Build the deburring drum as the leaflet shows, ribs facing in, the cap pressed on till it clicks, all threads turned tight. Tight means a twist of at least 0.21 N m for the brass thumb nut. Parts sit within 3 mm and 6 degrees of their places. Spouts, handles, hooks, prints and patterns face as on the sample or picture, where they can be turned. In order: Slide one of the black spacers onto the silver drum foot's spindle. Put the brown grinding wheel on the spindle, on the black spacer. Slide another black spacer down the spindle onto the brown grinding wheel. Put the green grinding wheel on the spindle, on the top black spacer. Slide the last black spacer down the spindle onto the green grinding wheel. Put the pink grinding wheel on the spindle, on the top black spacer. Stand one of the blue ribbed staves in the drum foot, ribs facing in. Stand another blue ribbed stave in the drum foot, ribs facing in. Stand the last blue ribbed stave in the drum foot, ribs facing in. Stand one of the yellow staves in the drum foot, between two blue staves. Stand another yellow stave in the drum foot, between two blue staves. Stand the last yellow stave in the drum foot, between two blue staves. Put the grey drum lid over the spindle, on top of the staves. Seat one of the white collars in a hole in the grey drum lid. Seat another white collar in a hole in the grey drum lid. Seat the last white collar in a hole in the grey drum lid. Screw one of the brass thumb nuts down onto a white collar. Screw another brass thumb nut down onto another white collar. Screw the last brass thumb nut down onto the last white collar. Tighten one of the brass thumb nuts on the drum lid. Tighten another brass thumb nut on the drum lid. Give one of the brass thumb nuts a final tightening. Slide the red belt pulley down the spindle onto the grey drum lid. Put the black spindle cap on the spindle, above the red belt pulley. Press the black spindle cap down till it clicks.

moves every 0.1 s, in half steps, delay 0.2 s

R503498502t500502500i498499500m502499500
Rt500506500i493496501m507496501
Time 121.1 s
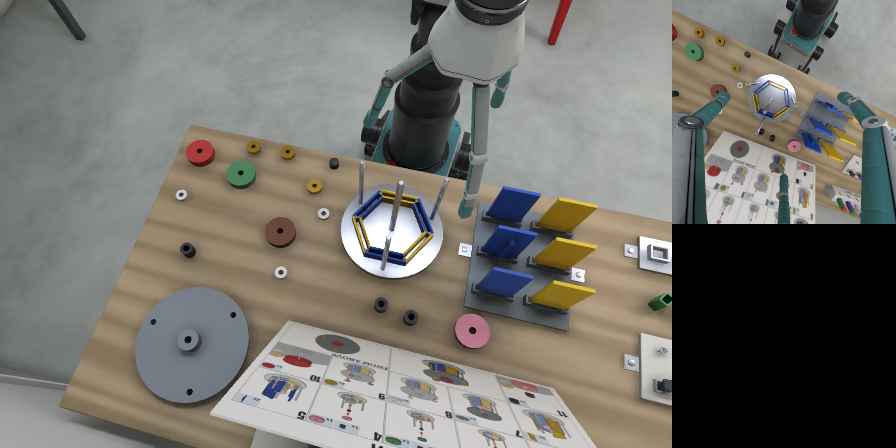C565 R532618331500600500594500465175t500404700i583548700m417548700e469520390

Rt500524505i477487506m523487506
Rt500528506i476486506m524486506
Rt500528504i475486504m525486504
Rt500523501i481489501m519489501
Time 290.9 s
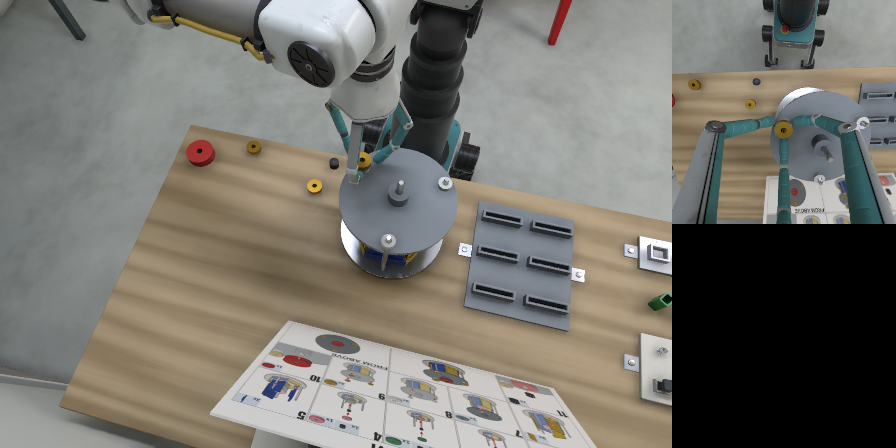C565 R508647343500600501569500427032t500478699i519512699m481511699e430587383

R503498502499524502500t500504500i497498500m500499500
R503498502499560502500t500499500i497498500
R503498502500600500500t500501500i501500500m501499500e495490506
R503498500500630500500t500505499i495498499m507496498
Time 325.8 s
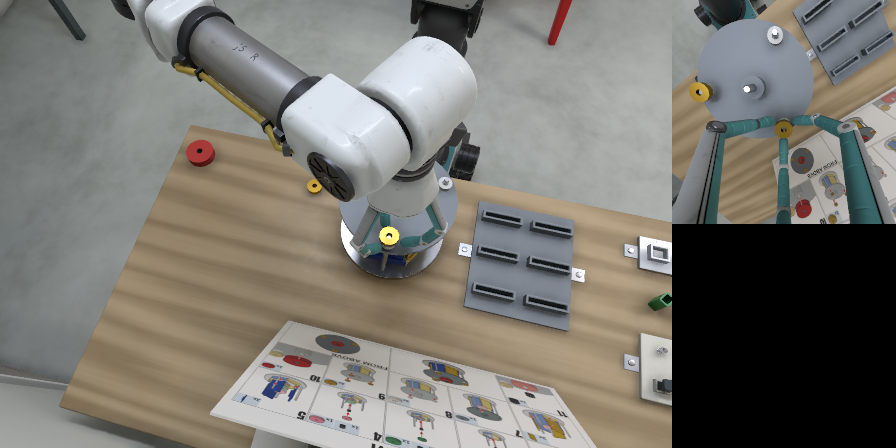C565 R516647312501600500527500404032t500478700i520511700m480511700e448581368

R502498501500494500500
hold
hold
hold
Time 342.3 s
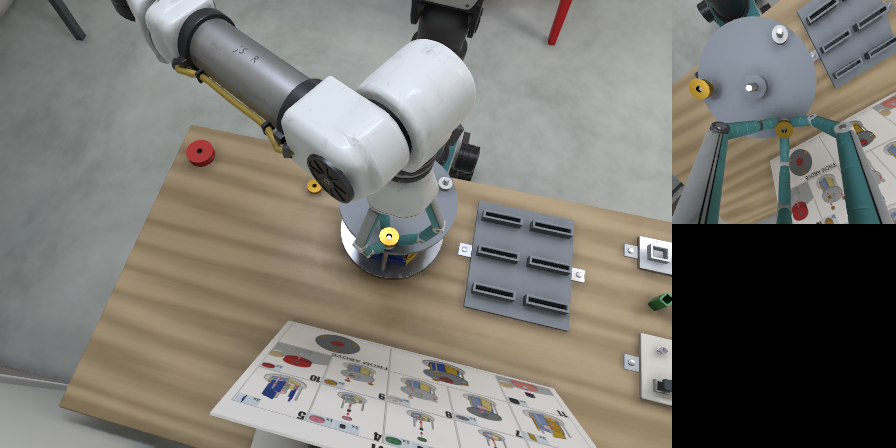C565 R516647312501600500513500401022t500483699i516508699m485510699e448582368

R502498501500648500500t500511497m512490495
R502496501500650500500
R502498501500650500500
R502498501500650500500
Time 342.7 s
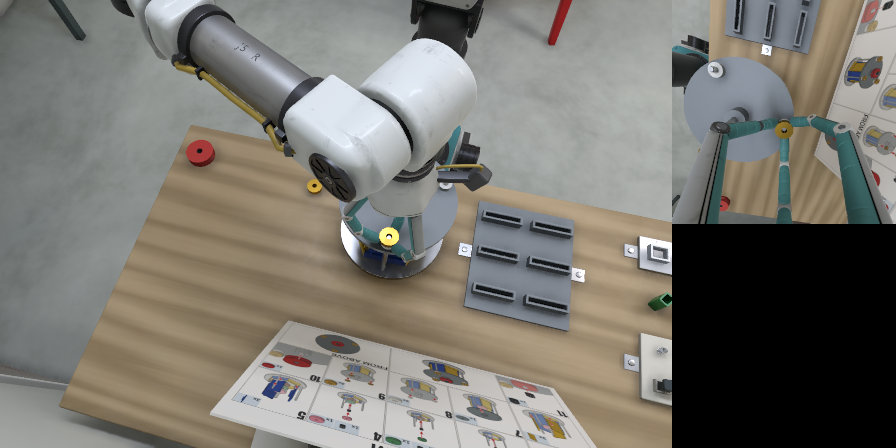C565 R516647312500600500437500422021t500483699i515508699m485509699e448580368

R502498501500648500500i484495494
R502498501500648500500
R502498501500648500500
R502498504500650500500
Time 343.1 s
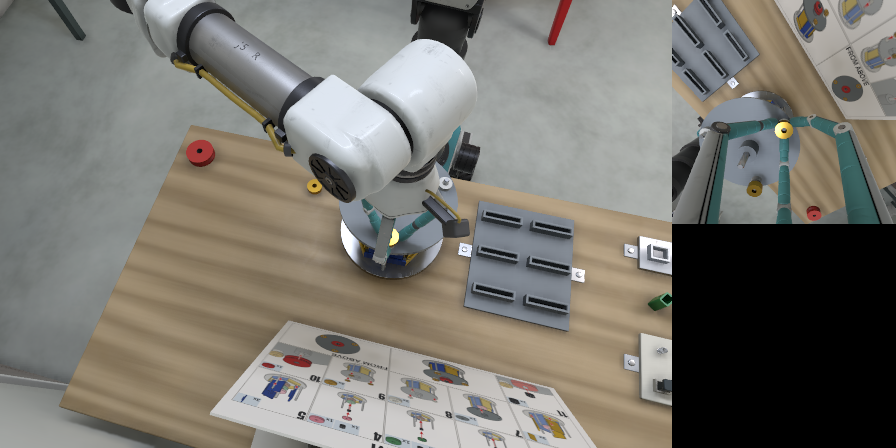C565 R516647312500600500400500494021t500483699i515508699m485509699e448579368

R502498504500650500500e498490503
R502498504500650500500
R503496502500650500500
R503496502500648500500i484496495m513490495
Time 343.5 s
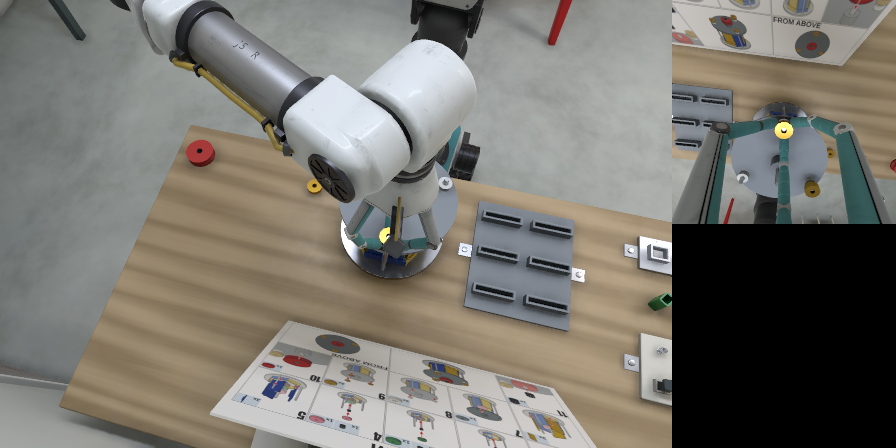C565 R516648312500600500428500569021t500483699i515508699m485509699e448578369

R503498502500648500500
R503498502500648500500
R503498502500650500500e502486501
R503498502500650500500
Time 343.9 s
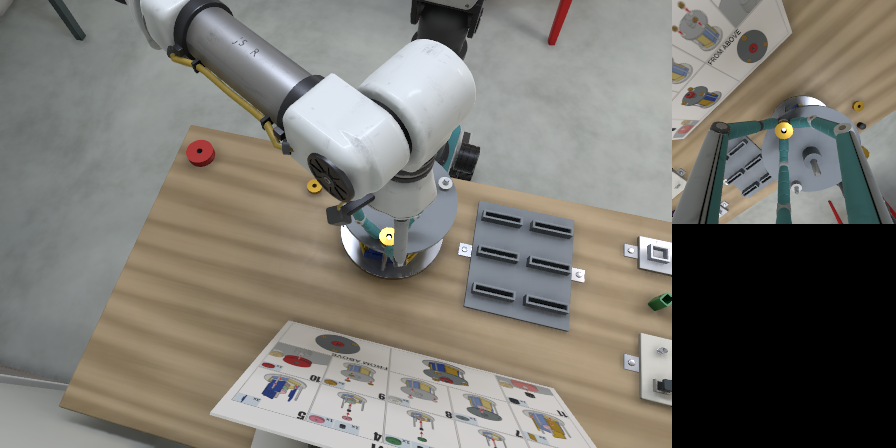C565 R516648312500600500502500600021t500483699i514509699m484509699e448577369

R504498501500650500500t500509498i487496496m511492496
R504498501500650500500
R504498501501650498500t500507498i489497497m510493496
R504498501501648498500t500508498m511493496
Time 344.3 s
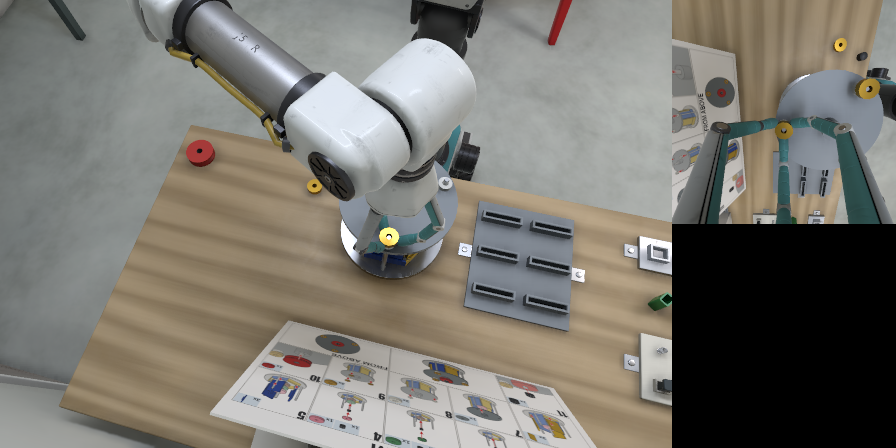C565 R516648312500600500575500566021t500483699i514509699m484509699e448574369

R504498501500648500500t500509497i487496495m512492495
R503498500500648500500t500511497i485495495m514491495
R503498500500642500500e503478502
R503498500500604500500
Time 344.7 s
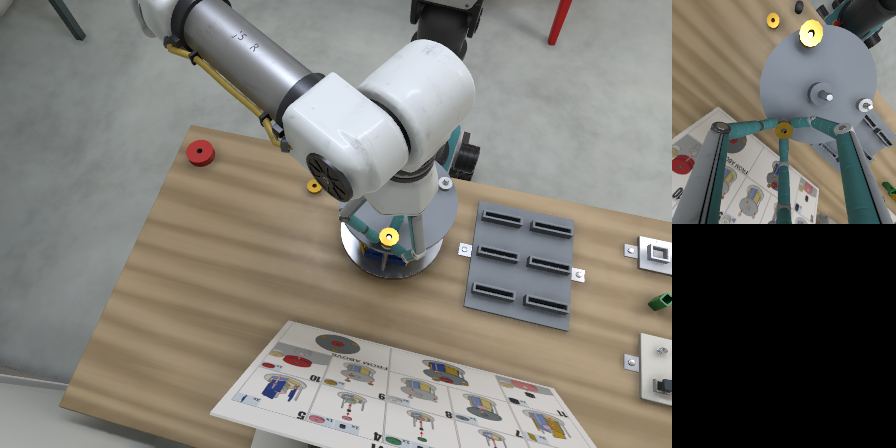C565 R516648312500600500599500489021t500483699i514509699m484509699e448573369

R503498500500560500500
hold
hold
hold
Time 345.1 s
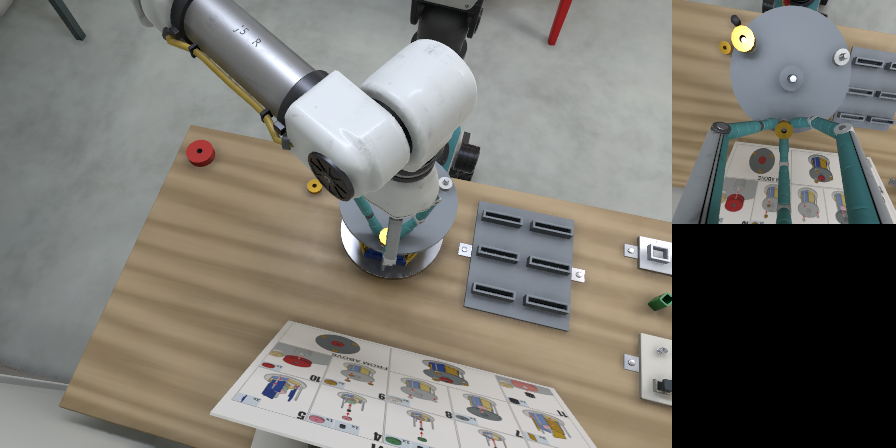C565 R516648312500600500579500439021t500483699i514509699m485509699e449569369

hold
R503496500t500505499i492497498m507495498
R503494500t500501500i500500501m500500501
R503492500t500499500i501501500m499500500
R502486501t500499499i501501499m499501499
R502474501500496500500t500498499i501501499m498501499
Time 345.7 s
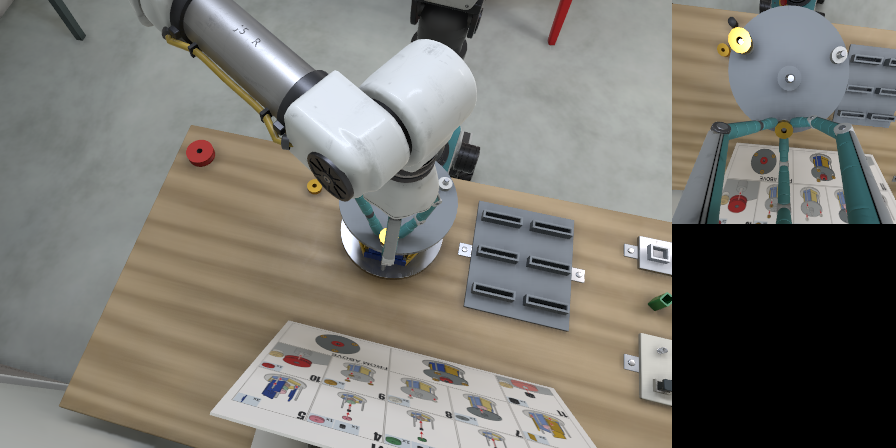C565 R516647312500600500578500437023t500482700i515509700m484509700e449569369

R499460504500492500500t500498500i502501500m497502500
R493448513500470500500t500492500i507504500m493504500
R486446522500446500500t500491500i507504500
R478458534500412500500t500494500
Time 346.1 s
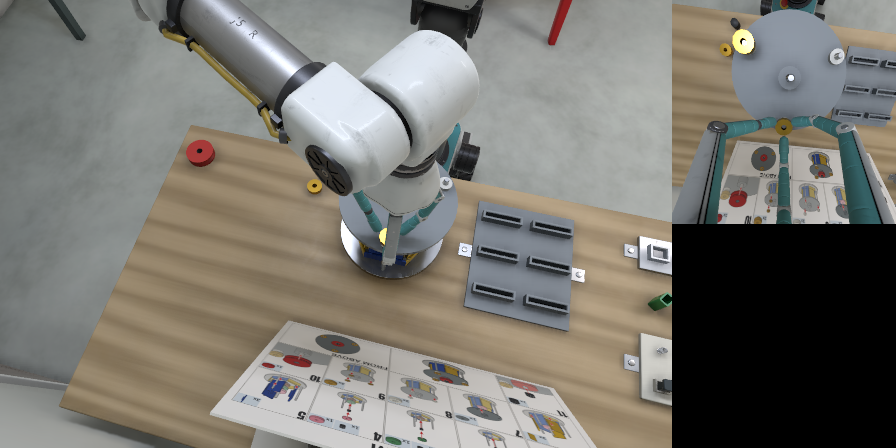C565 R516644312500600500579500439028t500480699i517510699m482511699e449568370

R471476543500388500500i502501500m498501500
R466490550499370502500
R465496551499364502500
R464498553499362502500
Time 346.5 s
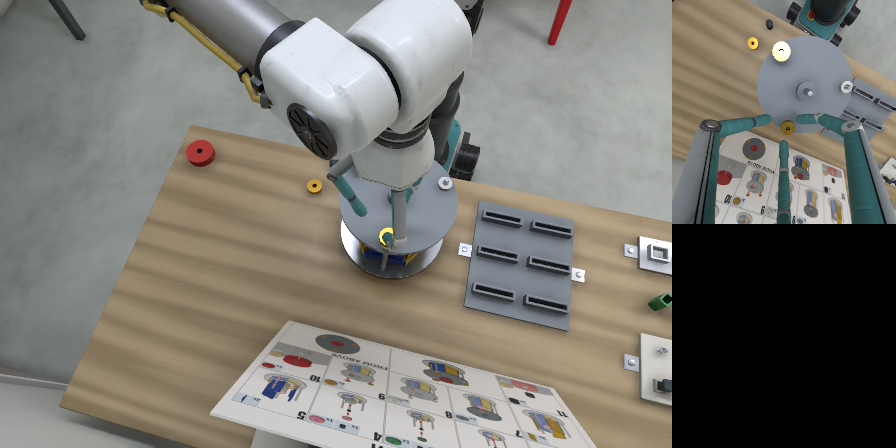C565 R513637316501600500597499474044t500471699i524514699m476514699e445566373

R465498551502362501500
R464498553502360501500
R465498551502360501500e456518540
R465498551500360500500e457516543
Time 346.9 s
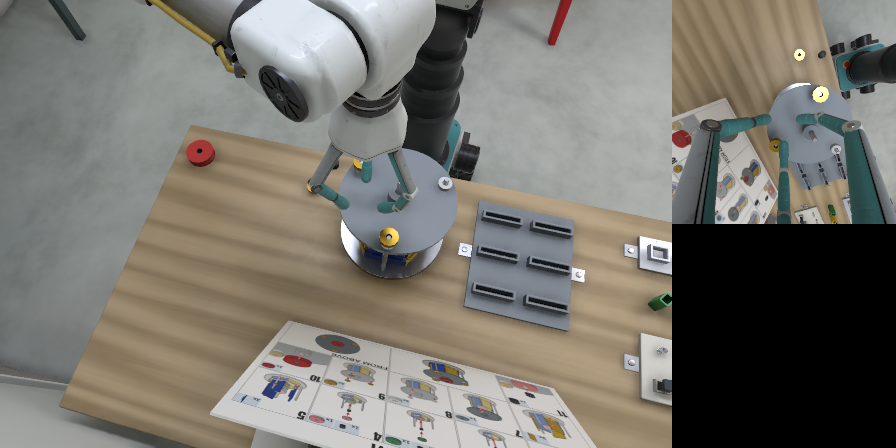C565 R507637324500600500588500548044t500471699i524514699m475514699e437569379

R465498551500362500500
R465498551500362500500
R464498553499360502500
R466500554499360502500
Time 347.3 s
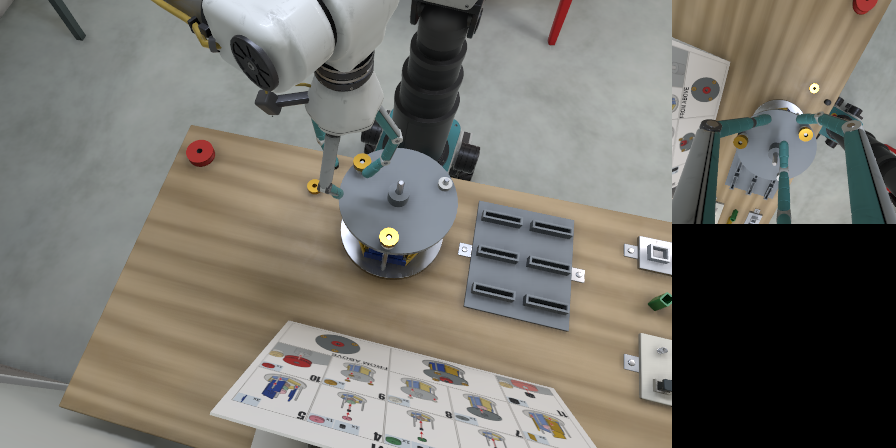C565 R501637332501600500529500596044t500471699i524514699m475514699e430572386

R466506554499360502500e461522551
R465528551502362501500e460530552
R465558551502362501500e461542553
R468598548502370501500e461560553
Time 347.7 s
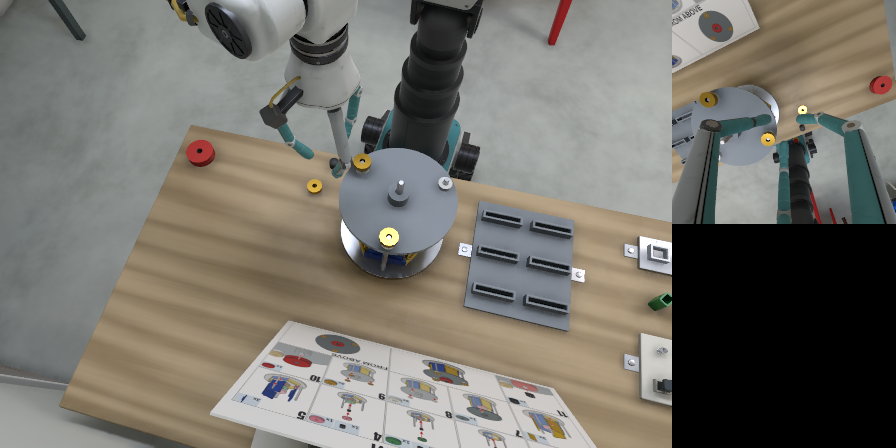C565 R495637341500600499453501588044t500471699i524514699m475514699e424576393

R471626543500380500500
R478642534500410500500
R488640523500440500500
R495614514500470500500
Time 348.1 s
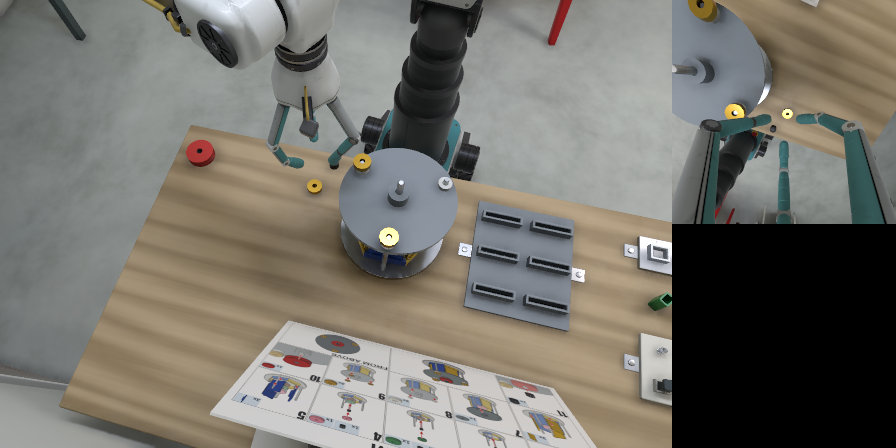C565 R489650349500600500406500534044t500471699i524514699m475514699e418583401

R501580506500486500500
R500542503
R502518501
hold
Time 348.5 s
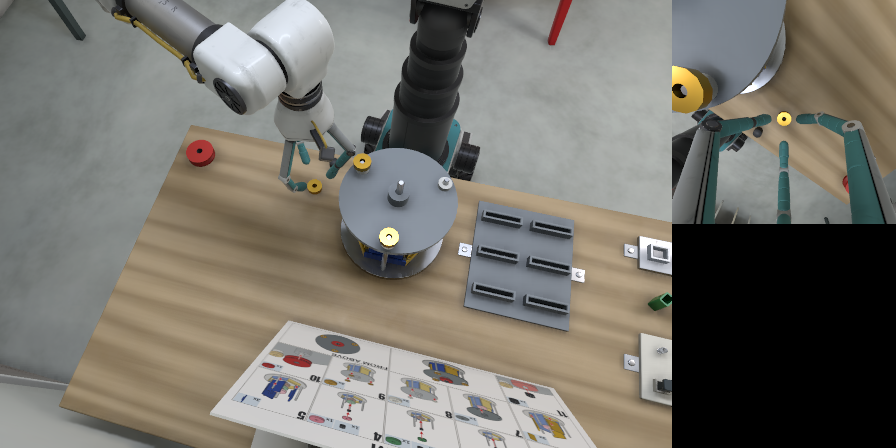C565 R487670352500600500400500508044t500471699i524514699m475514699e416593404

hold
hold
R504512501t500503500i498499500m502499500
R504526501t500505500i496498500m504498500
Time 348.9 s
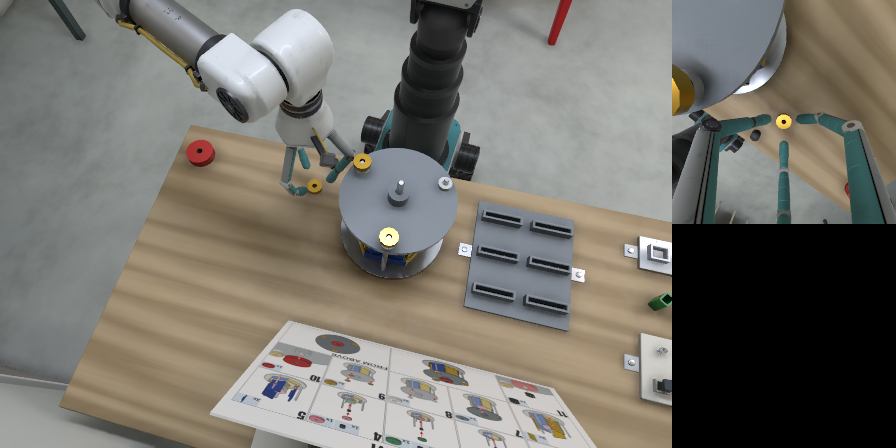C565 R487673352500600500400500508044t500471699i524514699m475514699e416595404

R504540501t500505500i496498500
R502542501t500505500i496498500m503498500
R502532501t500505500i496498500m503498500
R502520501t500505500i496498500m503498500
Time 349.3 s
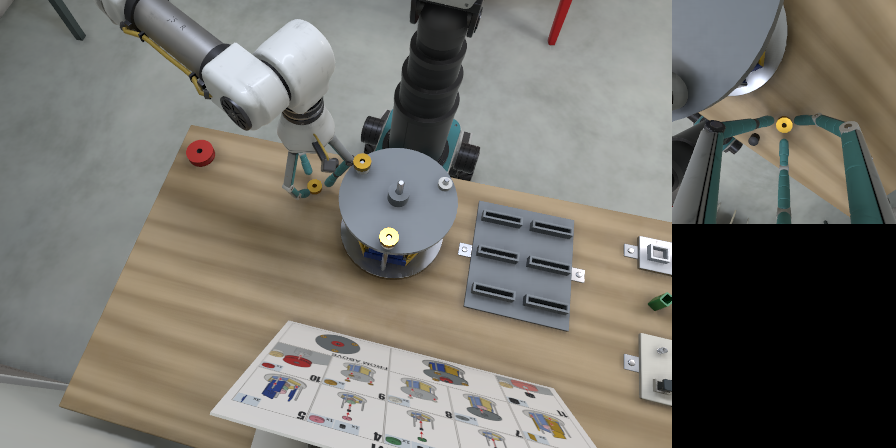C565 R487677351500600500400500508035t500477699i521512699m479512699e416596404

Rt500505500i496498500m503498500
Rt500505500i496498500m503498500
R502500501t500501500i501500500m503498500
Rt500503499i496497499m504498499
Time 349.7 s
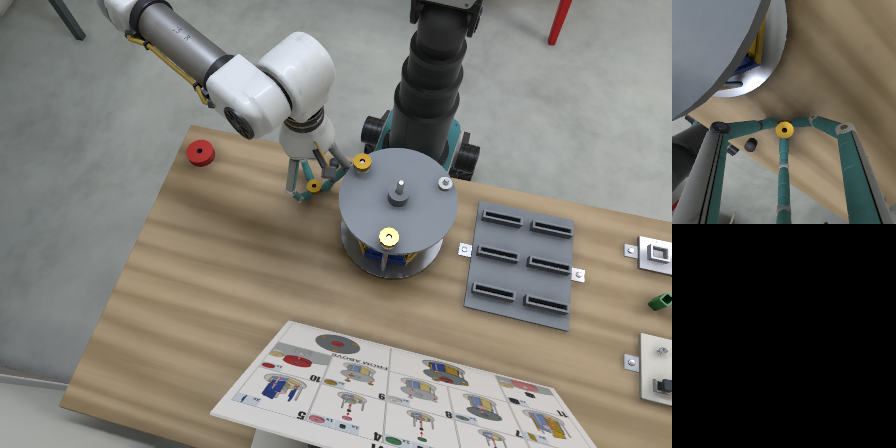C565 R487681352500600500400500508025t500483700i516510699m482510699e417599404

Rt500507497i490494496m508495497
Rt500508497i489493496m508495497
Rt500507498
Rm509496497
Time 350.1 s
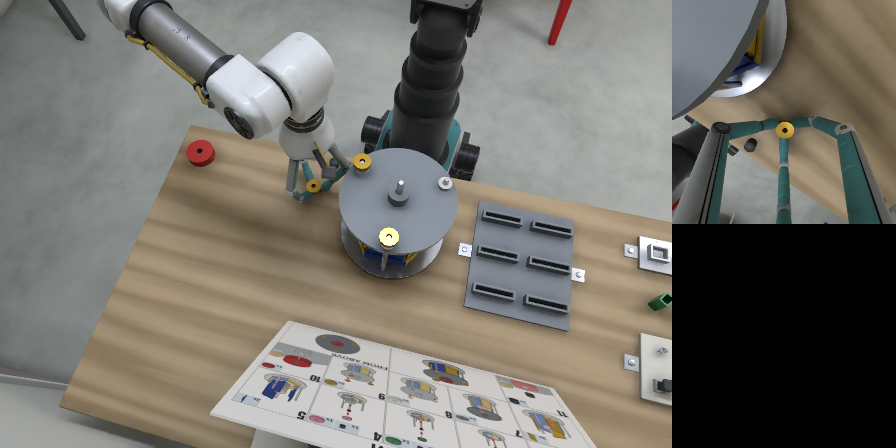C565 R487681352500600500400500508022t500484699i515510699m483509699e416599404

hold
hold
R504482501i489493496e495486504
R508462503500496500500t500508498m509495497
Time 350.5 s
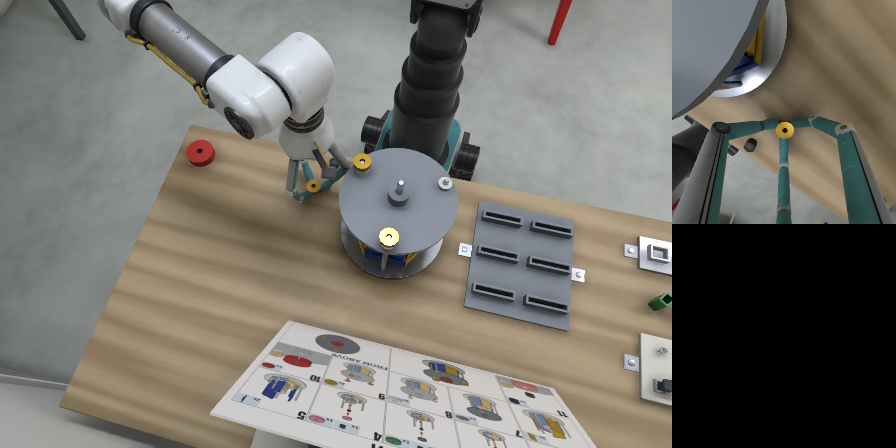C565 R487681352500600500400500508022t500484699i515509699m484509699e416599404

R524426515499480502500m510495497
R545396530500458500500i488493496
R573374543500428500500t500508497
R595366549500404500500t500509497i487492495m511494496
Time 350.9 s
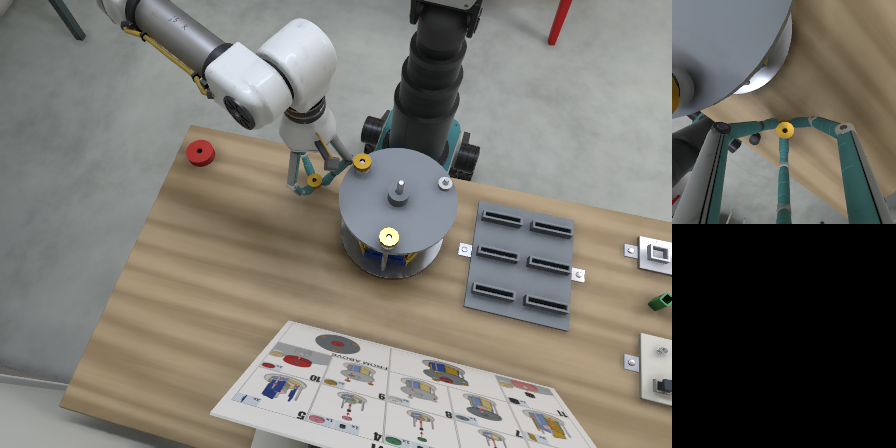C565 R488675352500600500400500503022t500485699i515509699m484509699e416596404

R609362547502386501500i486491495m512494496e544432428
R613360538502376501500t500509497e560428417
R612360522502368501500e570430413
R611368504500362500500e579438414
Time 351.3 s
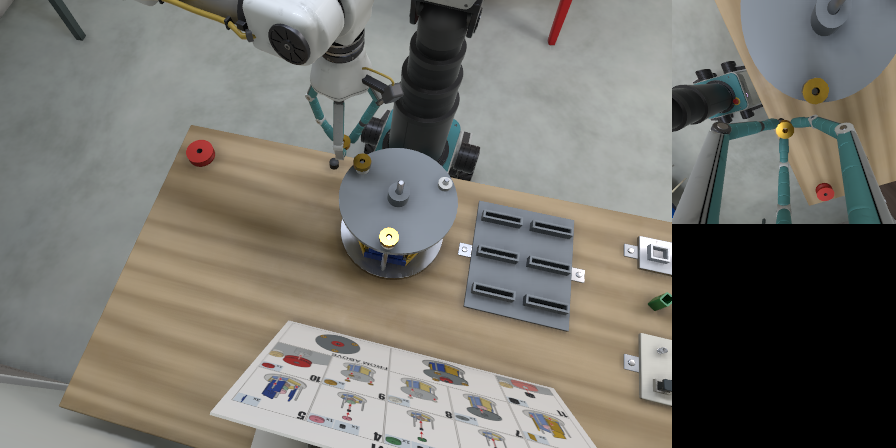C565 R503653360500600500412500452022t500485699i515509699m484509699e421587396

R606394483500360500500e583456417
R601430462500358500500e586478419
R595480440502358501500e583510422
R589522418500358500500e582534428
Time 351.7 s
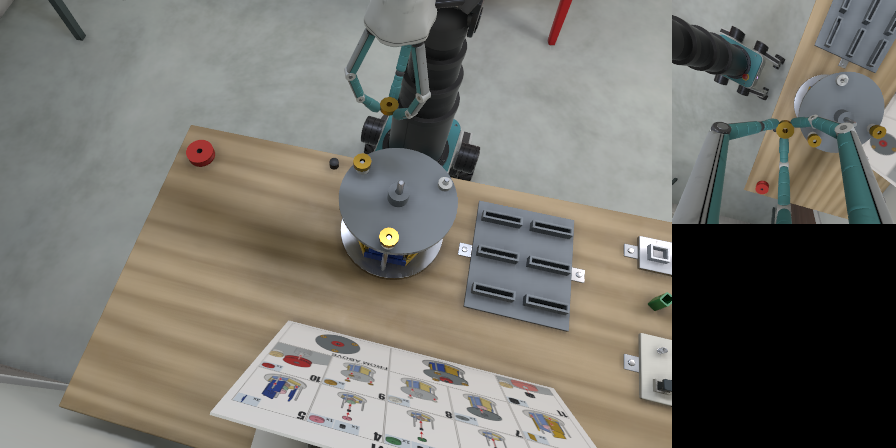C565 R520633360500600500470500405022t500485699i515509699m484509699e434575381

R579550401500362500500e575546438
R567560393500372500500
R551552406498398499500
R534538429498428499500
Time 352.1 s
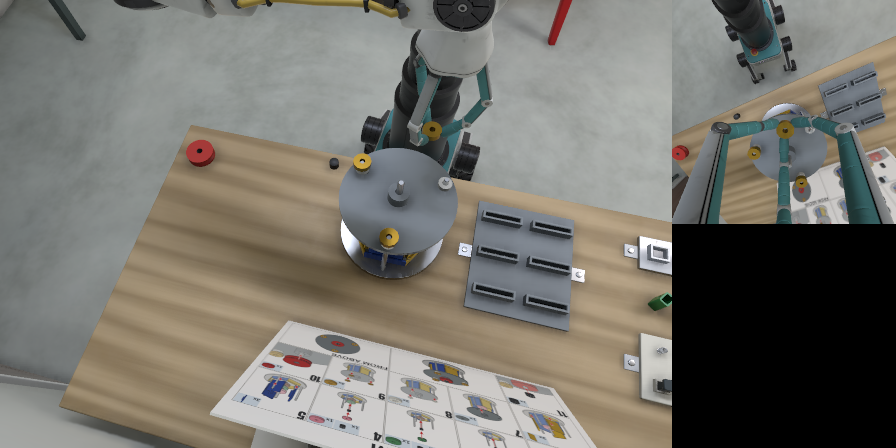C565 R534636346500600501546501411022t500485699i515509699m484509699e448578368

R519520460498458499500
hold
hold
Rm513494496
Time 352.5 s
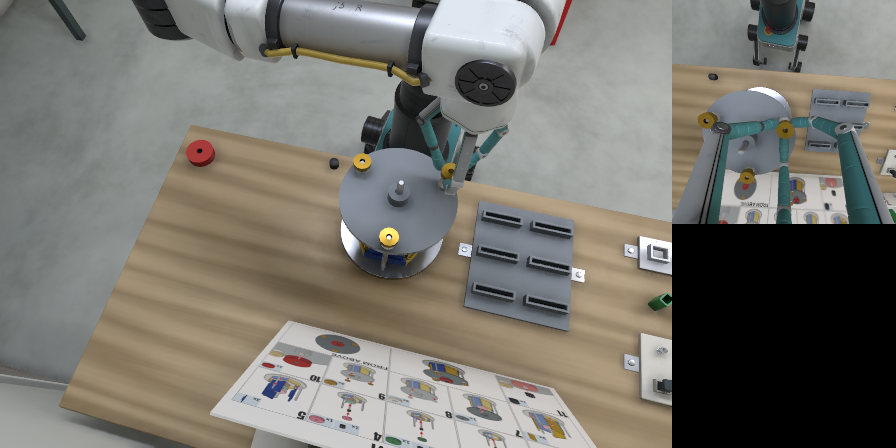C565 R539642335500600501577501436022t500485699i515509699m484509699e456583363

R502498501497500500500
hold
hold
hold
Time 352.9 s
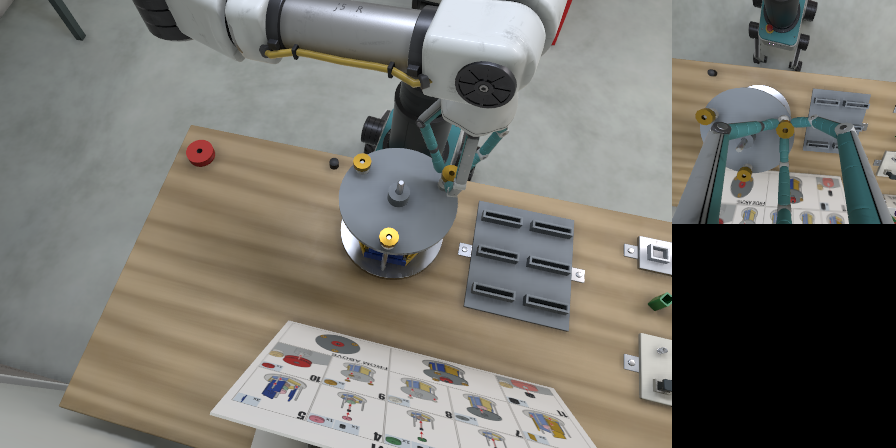C565 R539643335500600500578500437021t500485699i515509699m484510699e456583363

R500500503
R499502504
R498506506
R499508504
R500510503
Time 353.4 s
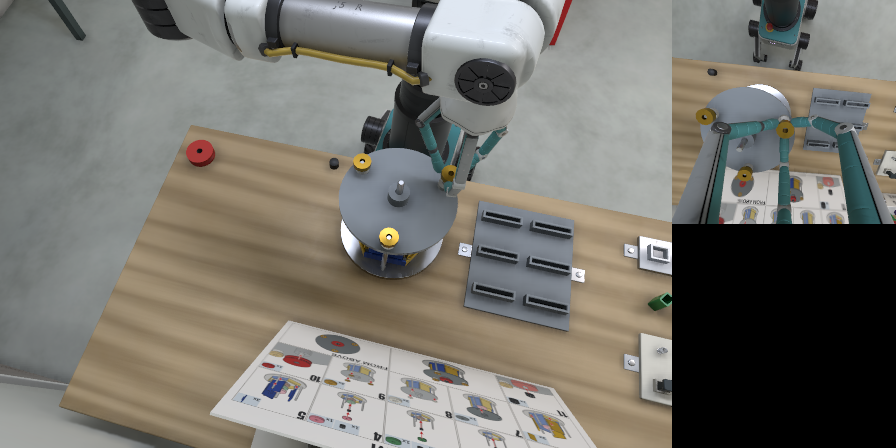C565 R539643335500600500578500437021t500485699i516509699m484510699e456583363

R502512501
R502512501
R503512502
R504508501t500508498i486492495
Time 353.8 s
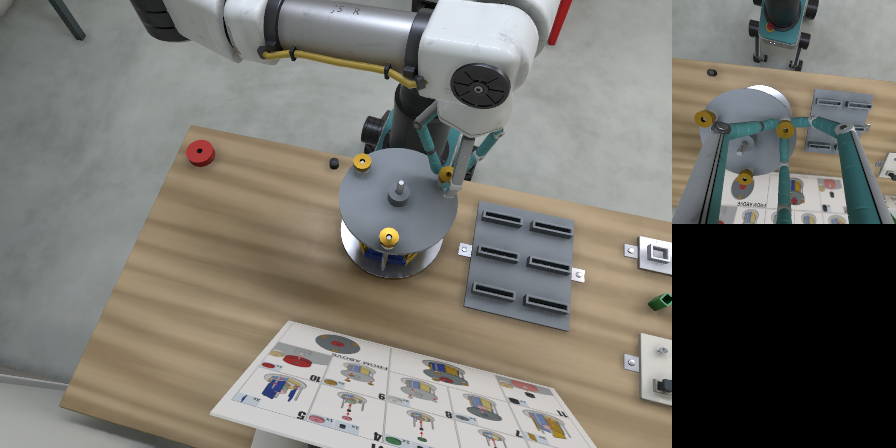C565 R538645335500600500578500437021t500485699i516509699m484510699e455584363

hold
R502502501
Ri485492495
R502498501
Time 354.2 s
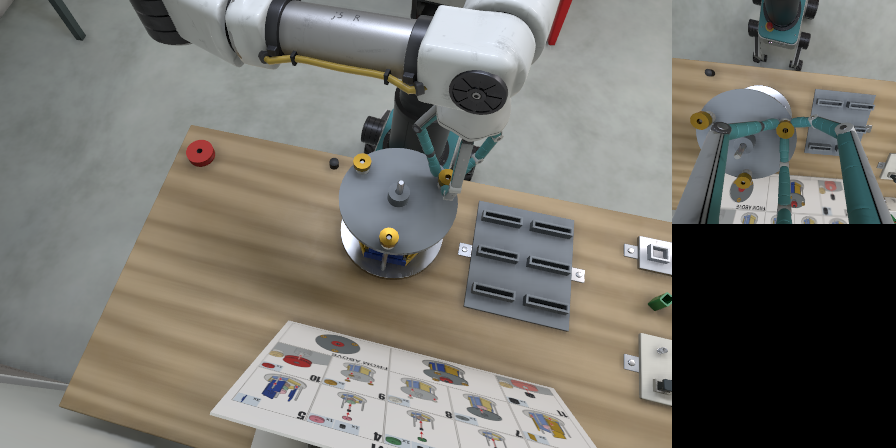C565 R539646335500600500578500437022t500485699i515509699m484510699e455585363

hold
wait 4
R503498502500544500500
R503500502500588500500
R504500501500624500500
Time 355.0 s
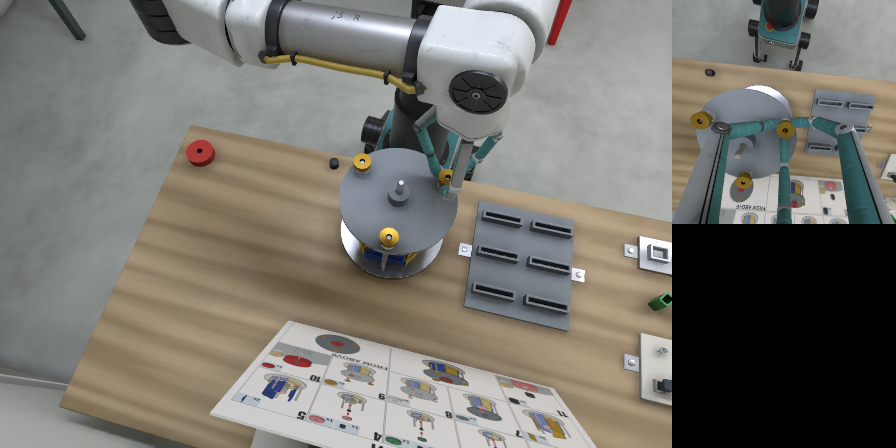C565 R539646335500600500578500437022t500485699i515510699m484510699e455585363

R506500502500636500500
R506500502500640500500
R506500502500642500500t501508498i484494495m511493496
R504500501500642500500
